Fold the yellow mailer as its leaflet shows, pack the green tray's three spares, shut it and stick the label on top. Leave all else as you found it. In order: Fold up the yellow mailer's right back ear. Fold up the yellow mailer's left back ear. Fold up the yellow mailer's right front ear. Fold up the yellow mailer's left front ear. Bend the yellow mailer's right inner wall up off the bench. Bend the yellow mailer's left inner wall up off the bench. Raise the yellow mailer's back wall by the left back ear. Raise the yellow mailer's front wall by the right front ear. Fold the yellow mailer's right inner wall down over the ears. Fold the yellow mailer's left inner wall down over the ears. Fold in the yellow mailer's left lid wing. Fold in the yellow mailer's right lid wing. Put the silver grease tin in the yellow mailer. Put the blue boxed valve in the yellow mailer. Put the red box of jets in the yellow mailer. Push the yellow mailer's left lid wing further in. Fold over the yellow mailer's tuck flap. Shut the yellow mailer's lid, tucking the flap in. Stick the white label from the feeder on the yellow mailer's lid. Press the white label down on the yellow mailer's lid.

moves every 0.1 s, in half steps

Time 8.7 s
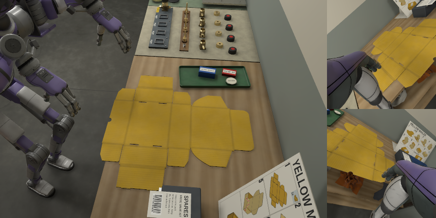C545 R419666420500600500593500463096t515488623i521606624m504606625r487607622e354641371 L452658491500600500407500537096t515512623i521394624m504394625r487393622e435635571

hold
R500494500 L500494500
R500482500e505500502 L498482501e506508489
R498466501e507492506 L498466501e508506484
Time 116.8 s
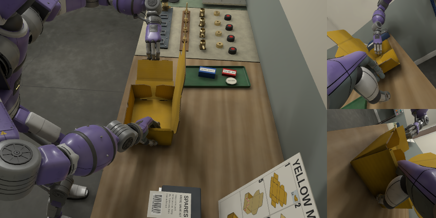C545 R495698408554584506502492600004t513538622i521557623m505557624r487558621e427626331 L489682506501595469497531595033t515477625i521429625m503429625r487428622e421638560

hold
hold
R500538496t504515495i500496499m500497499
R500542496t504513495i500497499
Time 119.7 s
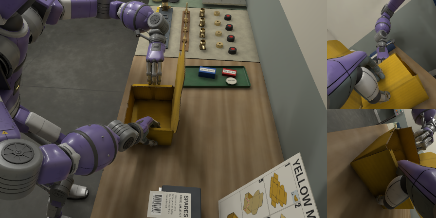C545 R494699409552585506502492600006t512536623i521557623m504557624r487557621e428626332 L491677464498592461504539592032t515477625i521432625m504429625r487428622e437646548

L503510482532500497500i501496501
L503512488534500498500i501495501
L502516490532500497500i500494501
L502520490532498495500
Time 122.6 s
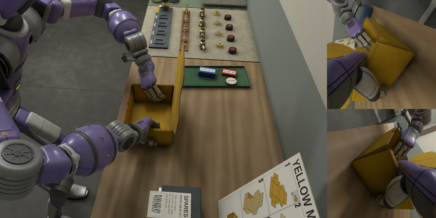C545 R494699409553585506502492600006t512537623i521557623m504557624r488557621e428626332 L497696463554584496505502600010t515463621i521439623m504439623r488435622e435644550

L500498498492506500500
L500498498492504500500t503479491i499509497m500506498r500504500
L500498498492504502500t503478491m501506499r500504500
L500496498492504500500t503477490i499509497m501507498
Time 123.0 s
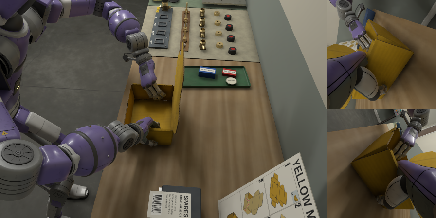C545 R494699409553585506502492600006t512537623i521557623m504557624r488557621e428626332 L497696464554584490508507599004t515462622i520442623m504442623r488440622e433643551

Li500510497r500503500
L502498498t503475489i500511496m500508497r501505498
L502500498498502500500i500511496r501506498
hold
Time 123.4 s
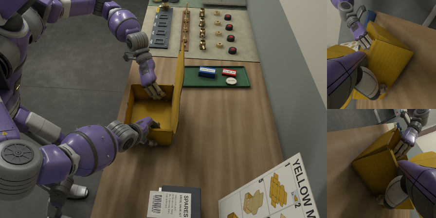C545 R494699409553585506502492600006t512537623i521557623m504557624r488557621e428626332 L497696464554584489509508599004t516462622i521443623m504442624r488442622e433643551

hold
L502508498t503478490i499509497m500507497
L502518498498502500500t502482493i499506498m500505498r500504498
L500524498t501486495i499504499m500504499
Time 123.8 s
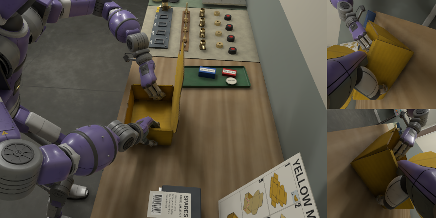C545 R494699409553585506502492600006t512536623i521557623m504557624r488557621e428626332 L497697464554584489509508599004t516462622i521443624m504443624r488442622e433643551

L500526498t501488496i500503499m500503499r500503499
L502532498t501489496i500501499r500502499
L502538500t502490497i500502499m500502499
L502536500t502490497
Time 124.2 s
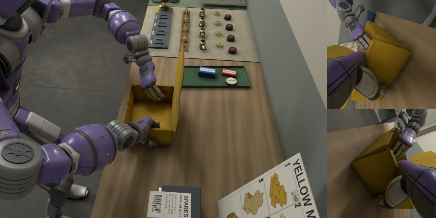C545 R494699409553585505502493600006t512536623i521557623m504557624r488558621e428626332 L497698464554583488509509599005t514464623i521443623m504443624r487443621e433644551

Lt502491498i500501500r500501500
hold
Lm501501500
Lt503491497
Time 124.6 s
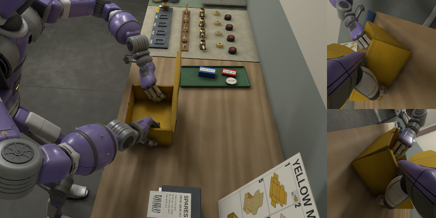C545 R494699409553585505502493600006t512537623i521557623m504557624r488558621e428626332 L497699464553584488509509599006t513465623i521443623m504444624r487443621e433644551

hold
hold
Lt503491498
hold
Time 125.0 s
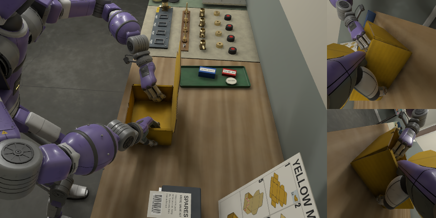C545 R494699409553585505502493600006t512537623i521557623m504557624r488558621e428626332 L497699464553584488509509599006t513465623i521443623m505444624r487443621e433644551

Rt503507498i500499500r500499500 Lt502494499i500500501
R500524492t501502500i500499500m500499500r500499500 L502526502t500499499i500500501m500501500
R500518492t500499500i500501500m500501500r500501500 L502522502t500501500i500499500m500499500r500499500
R502512492t500498500i500502500m500502500r500501500 L504518502i500498499m500498500r500498500
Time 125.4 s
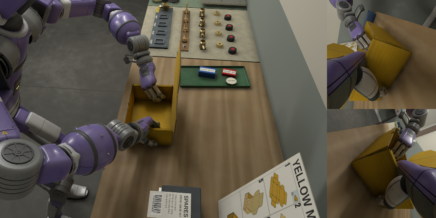C545 R494699409553585505502493600008t512535623i521558624m504558625r488559622e428626332 L497699463552584487509509599008t513466623i521443624m505443624r487443621e433644551

R500504492t500498500i500503500m500503500r500502500 L504514502t500502500i500497499m500497500r500497500
R496490492t500497500i500503500m500503500r500503500 L504510502t500502500i500497500m500497500r500497500
R490472494t501492500i500508500m500508500r500508500 L502506502t501508500i500492501m500490500r500491500e500494502
R480444495t502486501i500516501m500513500r500515499 L500500504t501513501i500485502m500486501r500488500
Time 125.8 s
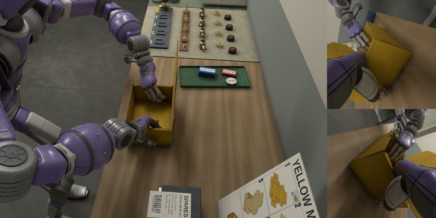C545 R493694407554584505502493600019t512530623i521564624m504565625r488565622e426625330 L497699463553584488510509599019t513471624i521437624m505436624r487437621e433644551

R472424495502500500500t502483501i500523501m500516500r500519499e465466476 L496490504t502518501i500480502m500486501r500484500
R470418501502504504500t502487501i500514501m500513500r500514500e469460481 L490470506t501518501i500480501m500484501r500481500
R472430509502510510500i500504500m500507500r500506500 L484450507i500488500m500486500r500485500
R483454521503516520500t501497500i500498500 L478440507
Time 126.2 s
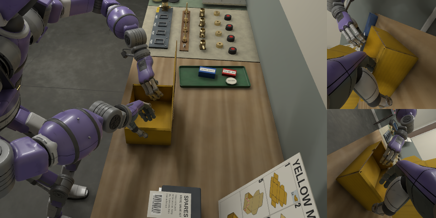C545 R487678408550587503507492599050t515515624i521581625m504579625r488580622e419618326 L495691465554583488510509599058t514490625i521416625m504418626r487416621e432641553

R495478532505522526500 L478440509i500498500r500496500
R498490538505524528500 L483440515498500504500
R498490538503526528500 L487448523496498510500
R498490536503526530500 L500466536491496518500
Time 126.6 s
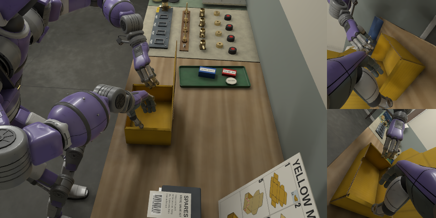C545 R485676416531595498527493596050t515515624i521580625m504579625r488580621e427614331 L491679468550586486508511599062t514491625i521415626m504415625r487414621e428635557

R498492536505526530500 L510482545487496523500
R498494536505524528500 L516490547485496525500
R498498534505524528500 L518494545487496525500e494492504
R498510534505524528500 L518496547487496527500
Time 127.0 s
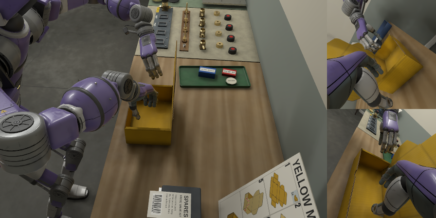C545 R484675423509600498546498589050t515515624i521580625m504579625r488580621e434612338 L494676478534592478502522597062t514491625i521415626m504415625r487414621e425633559

R499534530503522524500 L518494547487496527500
R499568518501512514500e525522523 L516496547487496525500
R500588506502504506500 L518494547487494525500
R500588500 L522494545487494525500
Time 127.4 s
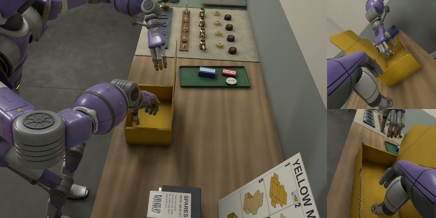C545 R484690427499600499553502585050t515515624i521580625m504579625r488580621e440616343 L497675488517594469493532594062t514491625i521415626m504415625r487414621e425633559

R498576500500500500500 L532496542487494523500
R500550500 L553498532489494520500
R500528500 L569498521493492514500
R500520500 L578500508498492506500
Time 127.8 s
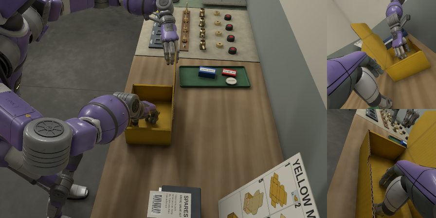C545 R484699427499600499553502585050t515515624i521580625m504579625r488580621e441623344 L508674494506593463484538591062t514491625i521415626m505415625r487414621e433636553

R500516500 L576500499500492500500
R498518498 L560500497502492500500
R498522498m500501501 L542500498
R498524498i500501501 L522502499
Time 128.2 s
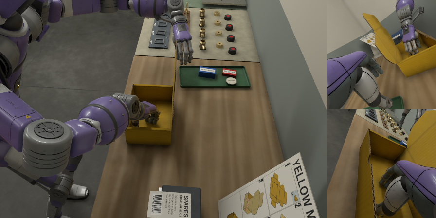C545 R484700427500600500553500585049t515514624i521578625m504578625r488580621e441624344 L520674494507593463481537591062t514491625i521415626m504415625r487414621e443637545

hold
Ri500502501m500503501
Rt500501501i500503501
Rm499504501
Ri500504501
Rm499504501
Ri500505501
hold
Rt500501500i500506501
Rm500503501
hold
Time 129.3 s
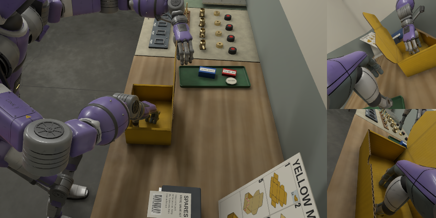C545 R484700427500600500552500585050t515514625i521577625m503579625r488580621e441624344 L520674494508593464481537591062t514491625i521415626m505415625r487414621e443638544

Rt501501500i500507501 L499502484e500494504
Rm501503501e506504506 L496502462
L490502446500502500500
Ri500508500 L483500439
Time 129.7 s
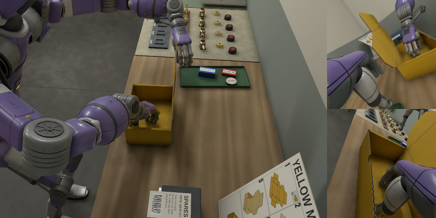C545 R484700427500600500552500585050t515514624i521577626m504580625r488580621e441624344 L518674487507593464481537591062t514491625i521415626m504415625r487414621e443637545

L466502456
L447502478
Ri500508500 L440502489498498500500
L439500485500496500500e454486540
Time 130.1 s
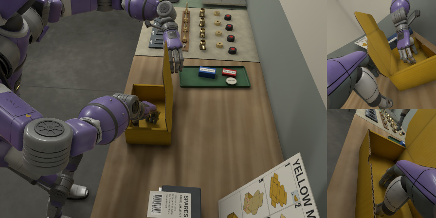C545 R484700427500600500552500585050t515514624i521579625m504580625r488580621e441623345 L508674480508593464481537591061t514491625i520415626m504415625r487414621e437637550

L441500477500494500500
L445500469498490500500i502498500
Rt500502500i500507501 L450502462500486502500
Ri500506501m499503502 L456504456500482502500i503497500
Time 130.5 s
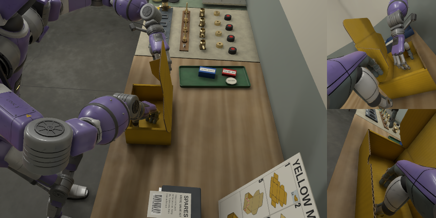C545 R484700427500600500552500585051t515514624i521580625m505580625r488580621e441624345 L496674474511593465473537589061t514491625i520416626m504415625r487414621e428634557

L468502448500480500500
L481502441500480500500m500497500
L501500442500484500500i499501500
Rm499502501 L516500447498488500500i499501500e537498476
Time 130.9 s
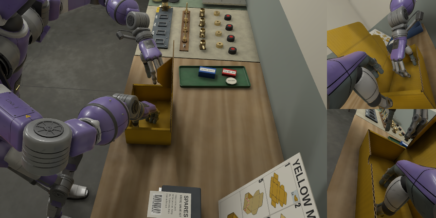C545 R484700427500600500552499585051t515514624i521580626m504580625r488580621e441624344 L492674463516593467460537584062t514491625i522414625m504416625r487415622e429633556

Ri501505500 L528502459498492500500m500497501e537496476
L535502472m500499500e535498476
L537502482m500501500r500498500e529506477
L533502487r500497500
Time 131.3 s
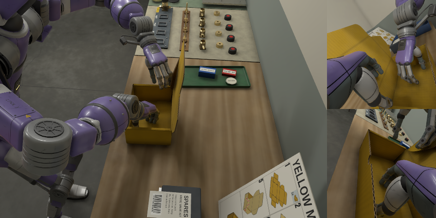C545 R484700427500600500552500585051t515514624i521581625m504580625r488580621e441624344 L498674456518593466457538582062t514491625i521415625m504414625r488416622e436633552

L522502491
Ri501504500
hold
Rt501503500 Lr499496500
Ri501503501
Ri501502501
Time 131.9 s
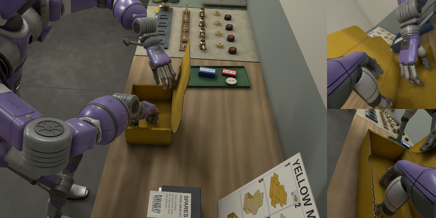C545 R484700427500600500552500585052t515514624i521581625m504580625r488580621e441624345 L500674455518592466458538582062t514491625i521415625m504415625r488415622e438633550

Lr499496500
Ri500502500
Ri500501500m500502501 Lr499495500
hold
L488500501506502502500
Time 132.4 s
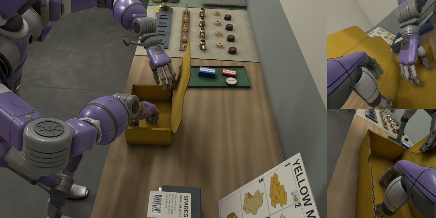C545 R484700427500600500552500585052t515514624i521581626m504580625r488580621e441624344 L500674455518593467458538582062t514491625i521415625m504415625r488414622e438633550

L464496502512506507500
Ri499500500 L442492503516508509500
L428492505520510509500
Rt500504500 L428492505520510509500r499500500
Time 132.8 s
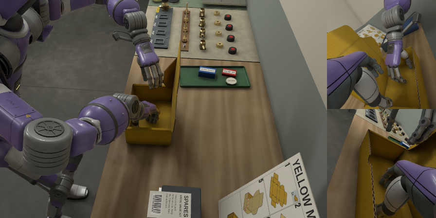C545 R484700427500600500552500585052t515513624i521581625m504580625r488580621e441624344 L487673456511597478461525589062t514491625i521415625m504415625r487411622e436630552

Ri500499500 L438494505518510509500r500501500
L460496504512508507500r501503500
Rt501505500 Lr501503500
Rt501505501i499498501m501502502 L500502500
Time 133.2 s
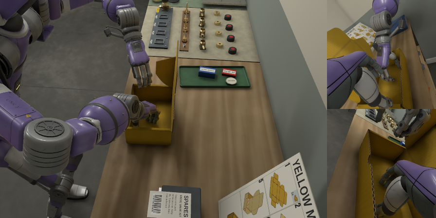C545 R484700427500600500552500585052t515513624i521581625m504580625r488580621e441624345 L479672457507598484464517592062t514491625i521415625m504415625r487413622e435628554

Ri499498501
Ri499498500
Rm501502501
R496524494t500504500i499499500m501503501r500501500
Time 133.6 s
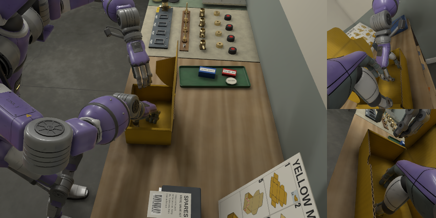C545 R484700427500600500552500585051t516514625i521580626m504580626r488580621e442623345 L479672457507598484464517592062t514491625i521415625m504415625r487414622e435628553

R496510496t500498500i500505500m501509501r500506500
R496488496t500497500i500506500m500510501
R498454496t500494499i500506499m500510500
R500422494i500503499m500503499
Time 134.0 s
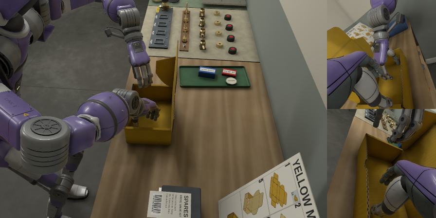C545 R484695426499600499553501585060t515512625i521585626m505589626r488586621e441621344 L480672457506598484464517592062t514491625i521415625m504415625r487414622e435628553

R500410492500498500500t500497499i500501500m500497499e486448489
R500408490 L500500498
R505422474504494498500i500499500 L511504482508494504500
R508444450510490496500 L522508461518490509500e560490451
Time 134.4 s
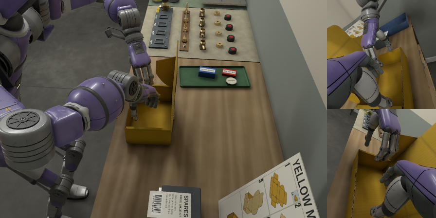C545 R484675422500600501550499587062t515509624i521586625m505586625r488586621e436612339 L481672455505599488461513591062t514491625i521415625m504415625r487414622e437628552

R515470425516486495500 L528522449524488509500e573490433
R518490407520484493500 L528542449524486509500
R519504399522482491500 L520566467516490507500
R519508395522480491500 L509584486
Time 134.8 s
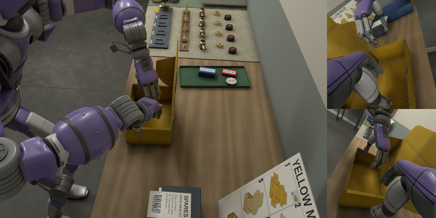C545 R488673403505598517538483591062t515509624i521585625m505586625r488586621e423620328 L486683447499600502454498589062t514491625i521415625m504415625r487414622e450629539

R521508397522480491500 L500588498
R521506399522480491500e473532487 L498580502
R532506405520482491500e496520500 L498560500
R548506420518486491500 L500536500
